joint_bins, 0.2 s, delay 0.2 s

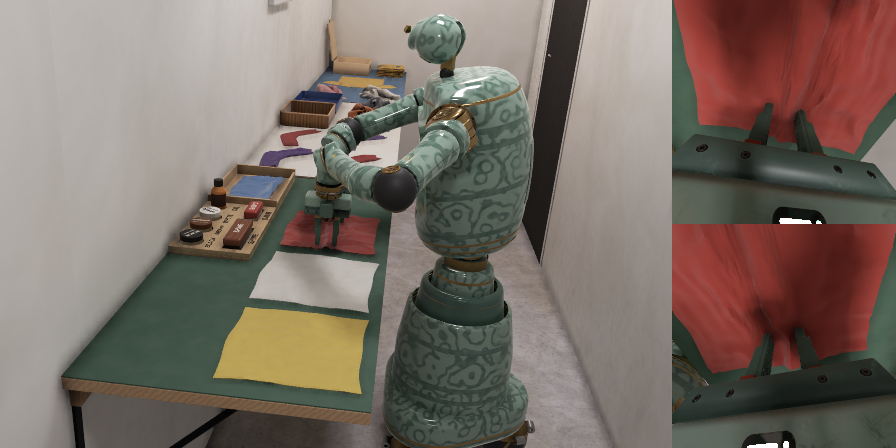R joints 79 -8 -83 91 110 -125 49, 382 117 13, 0 1 -100, 100 1 0, 31. L joints 75 70 -75 133 108 -105 5, 383 283 13, 0 -1 -100, -100 0 0, 31. Torso joints 223. Base. Camera 219 1847 674, 8 -93 -36, -99 -11 6

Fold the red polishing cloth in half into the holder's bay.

128 128 128 128 128 128 128 55 128 128 128 128 128 128 128 55 128 128 128 128
